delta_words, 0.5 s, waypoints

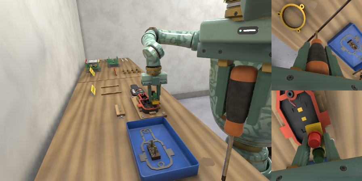R 72 298 673, 1 100 -1, 99 -1 12, 27. L 139 112 198, 1 100 0, -68 0 73, 29. Base. Camera 375, -2 35 93, 100 5 0

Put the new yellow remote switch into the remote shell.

R left 26 down 12 away 30 ccw 7 close 10 L right 0 close 29 B500500500
